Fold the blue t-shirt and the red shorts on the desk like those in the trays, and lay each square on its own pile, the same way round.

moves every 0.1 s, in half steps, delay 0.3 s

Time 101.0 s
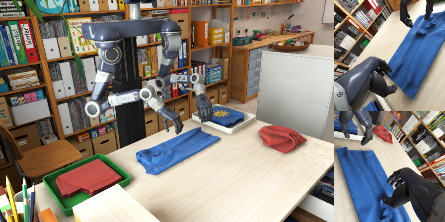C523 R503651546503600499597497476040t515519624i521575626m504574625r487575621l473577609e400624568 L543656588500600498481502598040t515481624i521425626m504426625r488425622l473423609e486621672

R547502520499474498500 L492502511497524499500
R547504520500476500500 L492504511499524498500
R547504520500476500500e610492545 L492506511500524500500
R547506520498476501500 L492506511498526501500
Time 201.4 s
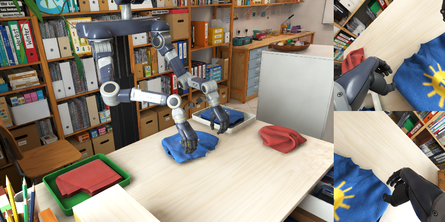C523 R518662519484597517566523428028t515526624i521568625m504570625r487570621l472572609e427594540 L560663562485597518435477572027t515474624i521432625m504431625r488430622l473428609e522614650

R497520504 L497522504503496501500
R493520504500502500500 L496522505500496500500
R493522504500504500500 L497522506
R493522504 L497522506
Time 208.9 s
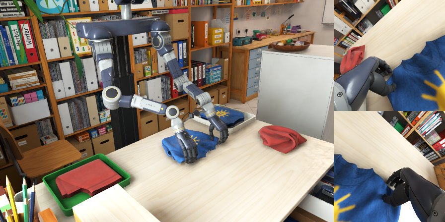C523 R520676518496600505561507421034t515522625i521571626m504572625r488572621l472574609e426601546 L561677560495600505427493567034t515478624i521429626m504429625r488428622l473426609e515619653

hold
Rt499505500i500495500m500496500r500496500l500495500 Lt500495500i500504500m500504500r500505500l500504500
Rt499506500i500494500m500495500r500495500l500494500 Lt500494500i500505500m500505500r500506500l500505500
Rt500506500i500494500m500495500r500495500l500495500 Li500505500m500505500r500506499l500505500
Rt500507500i500494500m500495500r500495500l500495500 Lt500494500i500505500m500505500r500506499l500505500
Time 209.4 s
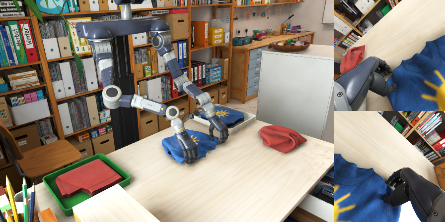C523 R520677518496600505560507421034t515522625i521571626m504571625r488572621l472574609e426600545 L561677560495600505427493567034t515478624i521429625m504429625r488429622l473427609e515619653

R495506503t500507500i500494500m500495500r500495500l500495500 Lt500494500i500505500m500505500r500506500l500505500
Rt500503499i500493500m500495500r500495500l501495500 Lt500494500i500506500m500505500l500505500
Ri500493500m500495500r500495500l501495500 Lt500493500i500506500m500505500r500505500l500505500
Ri500493500m500495500r500495500l500496500 Lt500492499i500506500m500505500r500505500l500505500
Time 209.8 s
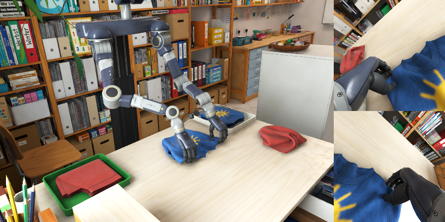C523 R519677519496600506560507421023t515525625i521563626m504565625r488565622l472566609e426601545 L560677560495600505427493567023t515474625i521435626m504436625r488437621l472433609e515619653

Ri500493500m500494500r500495500l500496500 Lt500496499i500506500m500505500r500505500l500505500
Ri500493499m500494500r500495500l500496500 Li500506500m500505500r500505500l500505500
Ri500493498m500494500r500495500l500496500 Li500506500m500506500r500505500l500505500
Rm500494500r500495500l500496500 Li500507499m500506500r500505500l500505500
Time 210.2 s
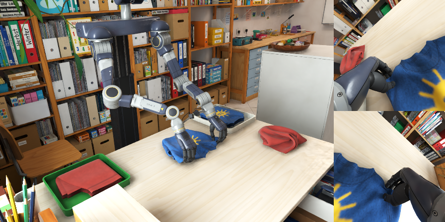C523 R520677519496600506560507421016t515526625i521555626m504558626r488558622l472560609e427600545 L560677560495600505427493567012t514469625i521442626m504442626r488443622l472440609e515619653

Rm500494500r500495500l500495500 Li500507498m500506499r500505500l500505500
Rt501509499m500498499r500494500l500493500 Lt501497499i500504499r500505500l501506500
Rt502522495i499493497m501496497 Lt502484496i499507497m500503498
Rt503532489i498487494m501494496 Lt503473490i498513494m500505496
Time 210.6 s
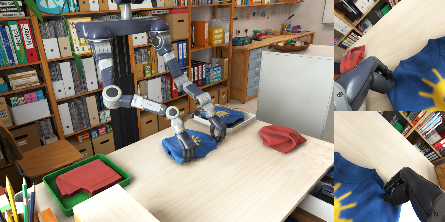C523 R520677518496600506560507421009t515525625i521547625m504552626r488553622l472556609e427600545 L561677560495600505427493567007t514470625i521448626m504448626r488449622l472446609e515619653

Rt503531487i498484492m501492496 Lt504465485i497517492m500508495
Ri497483491 Li497517492
Rt503530486i498482491m500493496 L496506505m501507497
Rt503531486m500492496 Lt504467485i497519491m502507497
